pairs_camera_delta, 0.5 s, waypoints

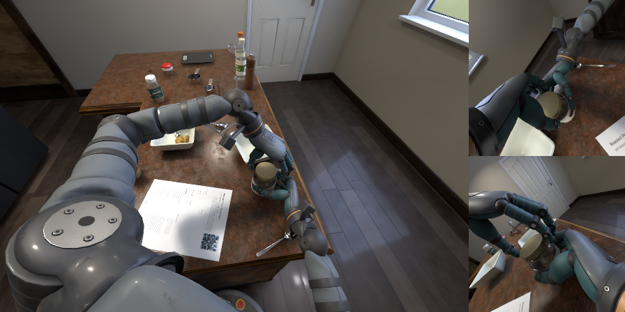R 94 75 590, -77 -28 58, 60 -61 51, 65, tips 16 7 125, 21 87 125, 4 87 125, -12 87 122, -28 82 109. L 95 44 545, 0 65 76, -93 -27 23, 78, tips 15 0 124, 21 -93 126, 4 -93 125, -12 -93 121, -28 -95 107. Camera 1470, 0 -64 -76

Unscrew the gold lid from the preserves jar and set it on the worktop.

R: position x=+0 y=+0 z=+0 rotation rx=+0.0 ry=-0.1 rz=+0.1 grip=-15 thumb thumb_x=+1 thumb_y=+38 thumb_z=-7 index index_x=+0 index_y=-22 index_z=-2 middle middle_x=+0 middle_y=-11 middle_z=-1 ring ring_x=+0 ring_y=-5 ring_z=+0 little little_x=+0 little_y=+0 little_z=+0 | L: position x=-1 y=-2 z=+1 rotation rx=-0.1 ry=+30.1 rz=+34.7 grip=+1 thumb thumb_x=+0 thumb_y=+1 thumb_z=+0 index index_x=+0 index_y=+0 index_z=+0 middle middle_x=+0 middle_y=+0 middle_z=+0 little little_x=+1 little_y=+0 little_z=+0
